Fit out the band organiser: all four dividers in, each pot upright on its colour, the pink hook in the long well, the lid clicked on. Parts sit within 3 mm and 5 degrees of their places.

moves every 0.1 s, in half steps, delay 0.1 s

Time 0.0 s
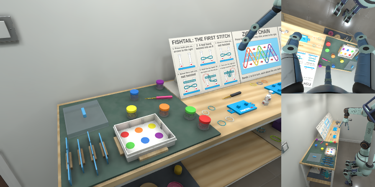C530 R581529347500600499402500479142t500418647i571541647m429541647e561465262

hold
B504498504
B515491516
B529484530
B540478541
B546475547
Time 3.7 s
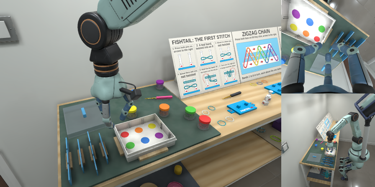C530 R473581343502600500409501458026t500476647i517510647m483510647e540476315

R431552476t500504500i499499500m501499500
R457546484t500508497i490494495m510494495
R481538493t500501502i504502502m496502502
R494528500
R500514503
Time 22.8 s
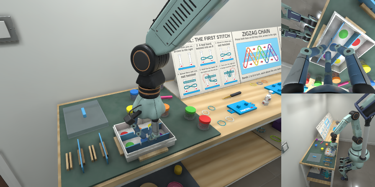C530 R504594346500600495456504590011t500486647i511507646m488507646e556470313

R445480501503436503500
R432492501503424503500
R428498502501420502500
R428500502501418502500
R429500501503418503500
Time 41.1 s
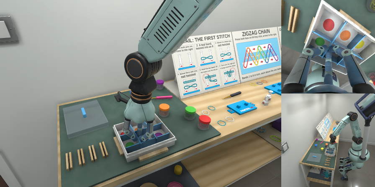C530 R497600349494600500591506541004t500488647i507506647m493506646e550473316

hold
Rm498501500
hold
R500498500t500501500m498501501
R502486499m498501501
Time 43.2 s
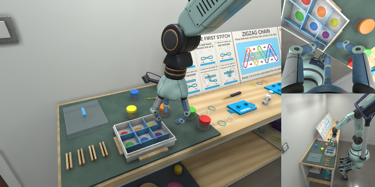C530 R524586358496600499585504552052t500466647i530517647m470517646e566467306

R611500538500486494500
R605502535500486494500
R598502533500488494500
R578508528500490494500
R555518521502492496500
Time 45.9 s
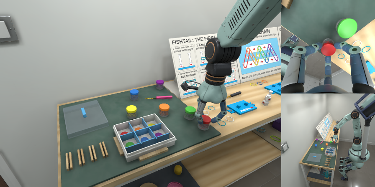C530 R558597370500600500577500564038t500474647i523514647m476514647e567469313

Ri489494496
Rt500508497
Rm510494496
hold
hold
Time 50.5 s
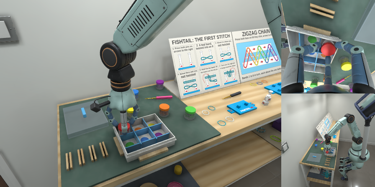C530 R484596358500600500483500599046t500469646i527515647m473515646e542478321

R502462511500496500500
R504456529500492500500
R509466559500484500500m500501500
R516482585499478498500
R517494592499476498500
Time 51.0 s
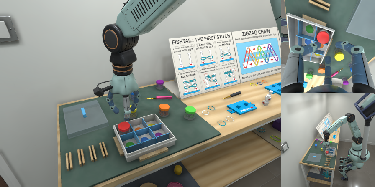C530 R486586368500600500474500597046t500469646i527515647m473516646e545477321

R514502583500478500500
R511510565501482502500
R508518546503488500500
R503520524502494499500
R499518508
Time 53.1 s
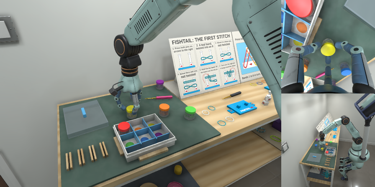C530 R489597386500600500458500591044t500470646i525515647m473515646e540486333

Rt500504500i495497500m504498500
Rt500505500i498499500m501499500
Rt500502499i496498498m503498499
Rt500505498i491495496m508495497
Rt500508496i488493494m512493495
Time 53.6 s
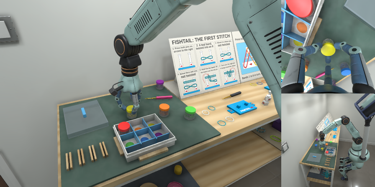C530 R489597386500600500458500591039t500474647i523513647m475514647e540486333

Ri489493495
Rt500508497
Ri490494496
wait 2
R500484500
R500466500
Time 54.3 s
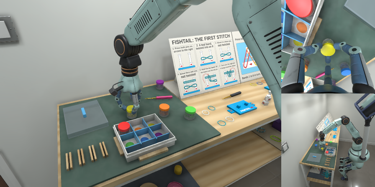C530 R489597386500600500458500591037t500474646i522513646m476514646e540486333

R502444499
R506432495500498500500
R526438478500490500500
R548456461500482500500
R566476448500476500500
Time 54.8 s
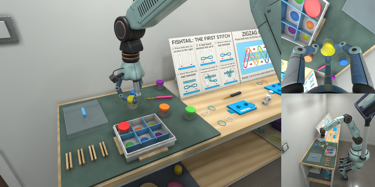C530 R491583384500600500455500589037t500474646i522513646m476514646e545480327

R573494444500474500500
R563510450500478500500
R546518462499482498500
R525522480499490498500
R510520494
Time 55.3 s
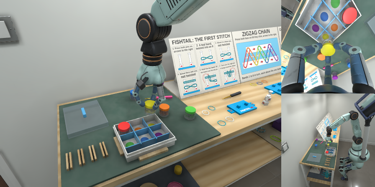C530 R508582371499600500437499578037t500474646i522513646m476514646e557471316

R502512499499500498500
hold
hold
hold
R498516501
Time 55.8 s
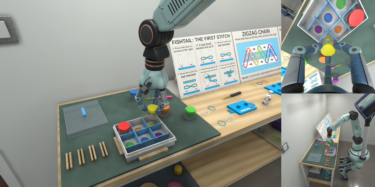C530 R509585370500600500436500577037t500474646i522513646m476514646e557471316

R497532503
R498544501
R500548500
R500538500
R500524500
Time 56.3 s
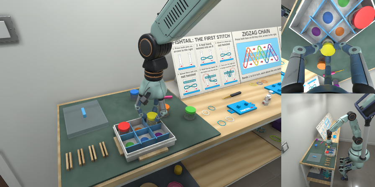C530 R509595370500600500437500577037t500474646i522513646m476514646e554474320

R500512500
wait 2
R500502500t500504499i495497498m506498498
Rt500501500i499500500m501500500
Rt500498500i502501500m498501500
Rt500497500i503502500m497501500
R500500500t500497500i502501500m498501500
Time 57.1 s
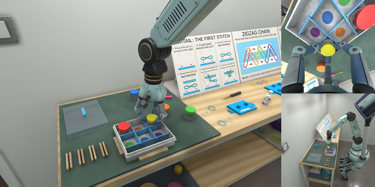C530 R509596370500600500437500577039t500473646i523513646m475515646e552475322

hold
hold
hold
R500486500
R503472500m499501500
R514460504500502500500i502501500m500500501
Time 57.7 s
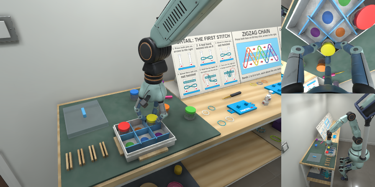C530 R509595370500600500437500577044t500470646i525514646m473515646e553474321

R531456510500506500500t500499500
R559466522500514500500i502501500
R584482532500522500500
R600494538502526499500
R602498538500526497500
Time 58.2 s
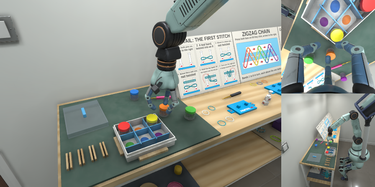C530 R521586375499600500445499583046t500469646i527515646m473515647e560471316

R597500537500524497500
R586502531502522499500m500501500
R566510524502518499500
R547518517499512498500
R525522510
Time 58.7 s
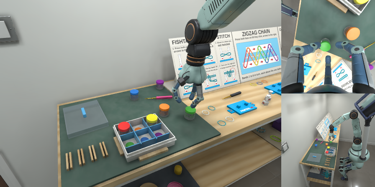C530 R547587384499600500465500594046t500469646i527516646m473516647e565471318

R508520503502502499500
hold
R499502498
hold
hold
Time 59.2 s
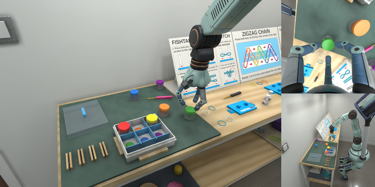C530 R549591385500600500467500594046t500469646i527516646m473516647e564471319

R500514500t500497500i502502500m497501499
R500528500499500498500
R500532503i502501500m498501500
R500526500
R502514499
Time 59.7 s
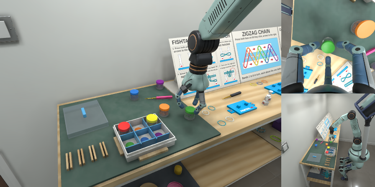C530 R549595385501600500466500594051t500466646i529517647m471517646e564473323

R500504500
hold
hold
Rt500504500i496498500m504497500
hold
Rt500504500i496498500m504497500
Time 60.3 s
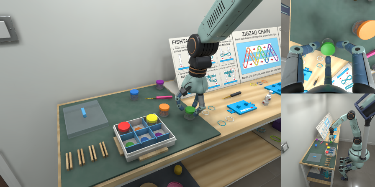C530 R549597385500600500466500594048t500468646i528516647m472516647e563473324

Rt500504500i496498500m505498500
Rt500504500i496498500m505498500
Rt500504500i496497500m505498500
Rt500501500i498499499m502499499
Rt500504498i494497497m506496497
R500502500t500507497i490494496m510494495
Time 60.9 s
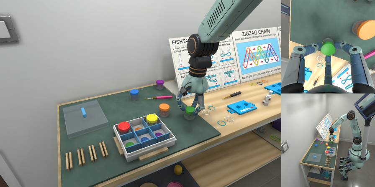C530 R549597385500600500466500594039t500472647i524514647m477514647e563473324

Rt500509497i489494496m511493495
hold
Rt500505498i493496497m507496497
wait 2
R500484500i494496498
R500464500t500507498i493495497m508495497
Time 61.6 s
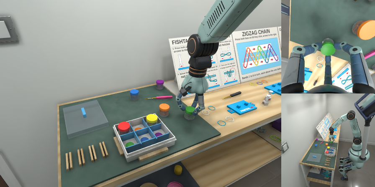C530 R549597385500600500466500594037t500473646i523513646m477513646e563473324

R499444498t500508498i491495497m509495497
R492432494t500509497i490494496m510494496
R469440480500504500500
R440456462498508501500t500508497
R417476445498510501500
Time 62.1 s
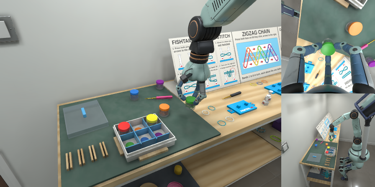C530 R546583383500600500468500595037t500473646i523513646m477513646e565469314

R404492436500512500500
R395500432498514501500
R392502432498514501500
R394502431500514503500
R394500431498514504500
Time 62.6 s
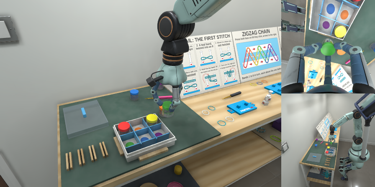C530 R517580364501600501480500598037t500473646i523513646m477513646e563468308

R398500432497512503500
R406504439498512501500
R422512451500510503500
R441518464498508504500
R469522480
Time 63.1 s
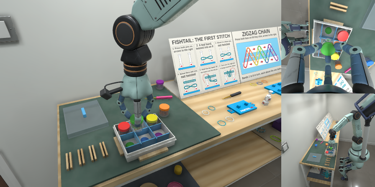C530 R494581349501600501490499600037t500473646i523513646m477513646e557470310

R489522494t500507498i492495497m509495497
R497514500t500506498i493496497m507495497
Rt500505498i493496498m507495498
hold
Rt500506498i494496498
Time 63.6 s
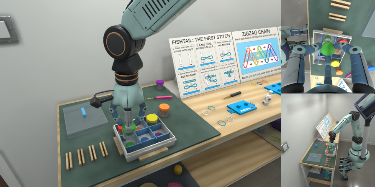C530 R490585346500600500492500600037t500473646i523513646m477513646e553471312

R500502500
R500514500
R502530499
R503542500
R501546502
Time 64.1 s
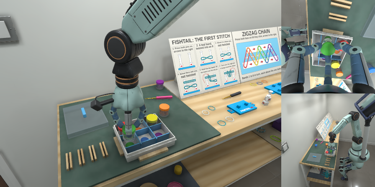C530 R490588346499600500492500600037t500473646i523513646m477513647e551472313

R500536500
R499522498
R500510500
hold
hold
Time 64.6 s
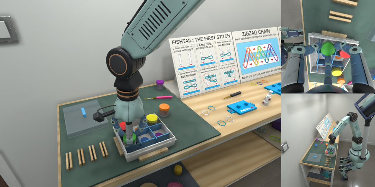C530 R490596346499600500492500600037t500473646i523513646m477513647e547474316

hold
R499500498500500497500t500503499i497498499m504498499
R499498498t500499500i499500500m501500500
R500498500500500500500t500498500i502501500m498501500
Rt500497500i503502500m497501500
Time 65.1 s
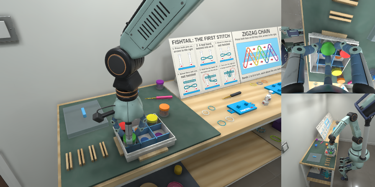C530 R490596346501600500492500600039t500471646i524514647m477513647e547474316

hold
Rt500499500m497502500
R500498500
R500486500i501500500
R501470502t500499500
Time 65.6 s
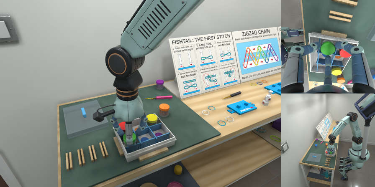C530 R490595346500600500492500600046t500469646i526515647m473515647e547474316

R506460519500498500500
R514458541502494499500
R525472571502492499500
R532486597503488497500
R534496608505486496500
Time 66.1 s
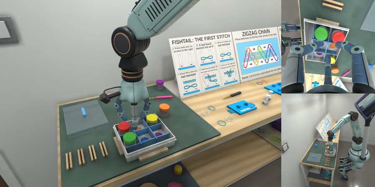C530 R494586358500600501487499599047t500468646i527515647m472516647e552472315

R537502611505488496500
R537502614505488496500
R538502613505486496500
R537502611505486496500
R537502611505486496500
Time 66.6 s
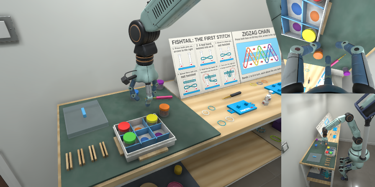C530 R504586389503600503474498597047t500468646i527515647m472516647e549478326

R535502613505486496500
R537504614505486496500
R536504607506488498500
R533504601506490498500
R530504591503492497500
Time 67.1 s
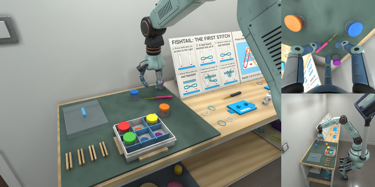C530 R514587419505600506463496593047t500468646i527515647m472516647e548488342

R526506581503492497500
R522510571
R519510564
R516510558
R515512551
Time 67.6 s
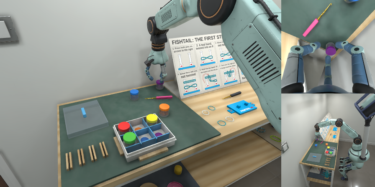C530 R521589440506600508458495591047t500468646i527515647m472516647e548501355

R512510538
R508506525
R505502512
hold
hold
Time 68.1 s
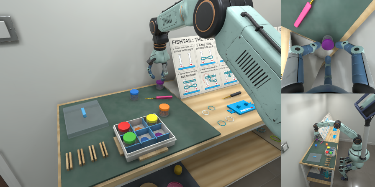C530 R523591447506600508458495591047t500468646i527515647m472516647e549510361

R500516500500498500500t500498500i503502500m498501499
R500530500
R501532502m498501500
R501524502
R501514502
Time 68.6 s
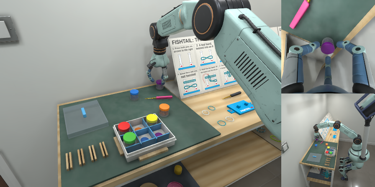C530 R523596447506600508458495590052t500466646i530517647m471517646e548511362

hold
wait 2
Rt500504500i496498500m505498500
hold
Rt500504500i496498500m505497500
Rt500504500i496497500m504497500
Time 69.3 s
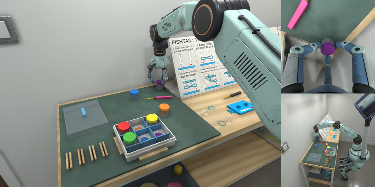C530 R523598447506600508458495590046t500469646i527516647m473516647e548512363

Rt500504500i496497500m504497500
Rt500501500i496498500m501500500
Rt500499500i495498500
Rt500503499i497498499m505497498
Rt500507498i493496497m509494496
Rt500508498m510494497
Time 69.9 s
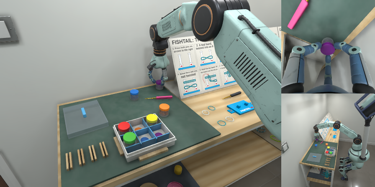C530 R523598447506600508458495590039t500472647i523513647m476514647e548512363

Rt500507498
Rm508495497
Ri493496497m508494497
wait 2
R500486497
R498472489
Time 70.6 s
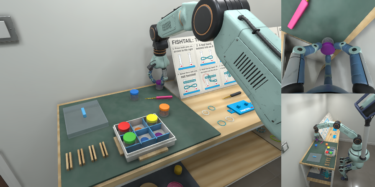C530 R523598447506600508458495590037t500473646i523513646m477514647e548512363

R495460464
R491456438
R488456417
R488462407
R489470400497498500500t500508498i492495497m510493496
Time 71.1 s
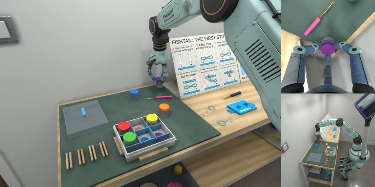C530 R522588435506599509458494590037t500473646i522513646m477514647e549498352

R488476393497492500500t500509497i490495496m511492495
R489484387497488500500i490494496
R489490382496484501500
R489494379493482501500
R491496378493482501500
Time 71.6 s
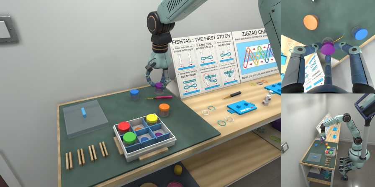C530 R519582405504600509450495587037t500473647i522512646m477513647e553479331

R491496378496480501500
R491496378496480501500
R491496383494482502500
R490498394494484502500
R491506414494486500500
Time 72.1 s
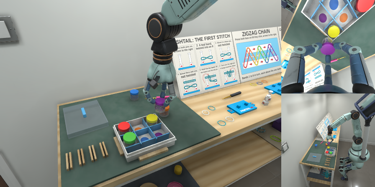C530 R516580369502600506434497575037t500473647i522512646m477513647e563468309

R494516439496490501500
R497520466
R498518489497498500500t500508497i492495497m509493496
R499512498t500507497i493496497m508493496
Rt500506498i494496498m507494497
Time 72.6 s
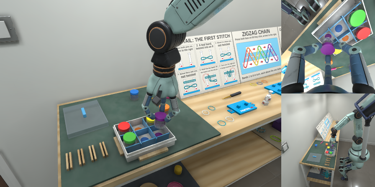C530 R515584358501600504430498571037t500473647i522512646m477513647e564467307

hold
hold
R498516501
R498532501503500500500
R500544503
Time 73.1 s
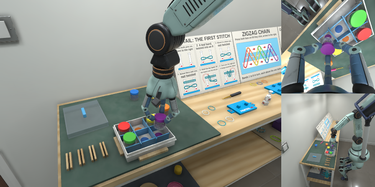C530 R515586358501600503430498571037t500472647i523512646m477513647e563468308

R500546500
R500538500
R500524500
hold
Rt500508497i492495497m508494497
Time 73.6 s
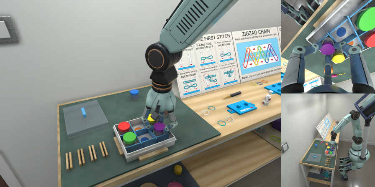C530 R515596358501600505430497571037t500472647i523512647m477513646e558470313

Rt500509497i491495496m509493497
Rt500510497i490494496m510492496
Rt500507498i492496497m507494497
Rt500502499i498498499m503498499
R500500500t500499500i501501500m499501500
Rt500497500i503502500m497502500
Rt500497500i503502500
Rm498501500
Ri502502500
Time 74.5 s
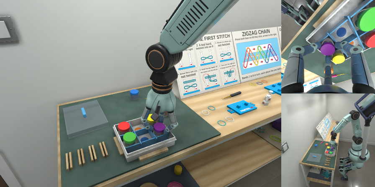C530 R515596358501600505430497571045t500469647i526514647m474515646e558470313

R500498500m499501500
R500486500
R501472502
R505460517500502500500
R510456539500506500500
R518468569497512500500
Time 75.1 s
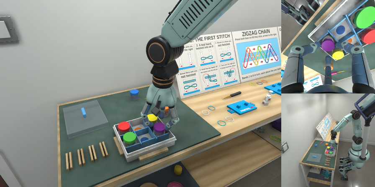C530 R515591359501600505430497572047t500469647i527516647m473516647e561469311

R524486594496514501500
R525496601496516501500
R524500594496514501500
R518508572498512501500
R514516552500508500500
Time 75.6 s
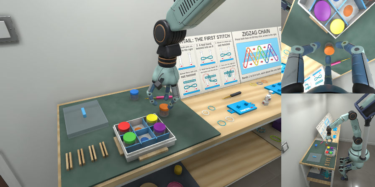C530 R521586382500600500440500580047t500469647i527516647m473516647e558473321

R507520529500504500500
R501520510
R500512500
hold
hold
